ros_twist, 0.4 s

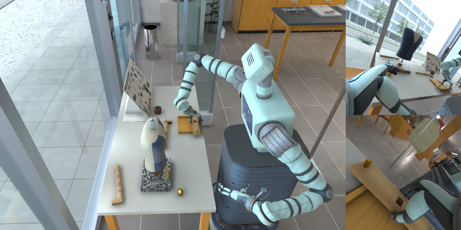R 328 -297 27, 0 0 -100, -100 1 0, 39, tips 13 13 105, 20 64 105, 6 65 105. L 214 277 151, -3 -94 -34, -100 3 1, 81, tips 12 25 95, 18 -103 95, 3 -104 96. Base. Camera 504 955 1142, -2 -77 -64, -100 3 -1

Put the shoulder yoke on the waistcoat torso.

right_twist: {linear: {x: 0.002, y: 0.000, z: 0.017}, angular: {x: 0.00, y: 0.00, z: 0.00}}
right_gripper: {position: 0.025}
right_thumb: {thumb_x: 0.000, thumb_y: 0.000, thumb_z: 0.000}
right_index: {index_x: 0.000, index_y: 0.000, index_z: 0.000}
right_middle: {middle_x: -0.001, middle_y: -0.003, middle_z: 0.000}
left_twist: {linear: {x: 0.000, y: 0.000, z: 0.000}, angular: {x: 0.00, y: 0.00, z: 0.00}}
left_gripper: {position: 0.081}
left_thumb: {thumb_x: 0.000, thumb_y: 0.000, thumb_z: 0.000}
left_index: {index_x: 0.000, index_y: 0.000, index_z: 0.000}
left_middle: {middle_x: 0.000, middle_y: 0.000, middle_z: 0.000}
cmd_vel: {linear: {x: 0.000, y: 0.000}, angular: {z: 0.000}}
